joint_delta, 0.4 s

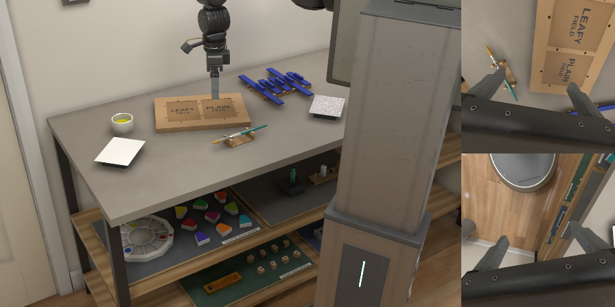R joints 101 -20 -125 113 -50 -4 -142, 314 42 945, 0 0 -100, 0 100 0, 110. L joints 88 31 114 118 70 -12 63, 192 596 943, 0 0 -100, 86 51 0, 110. Torso joints 845. Base. Camera -1079 -151 1661, 73 40 -55, 48 -88 0

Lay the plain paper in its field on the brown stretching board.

R497499497497501499498500 L499585518463480508288500 T502 B500500500
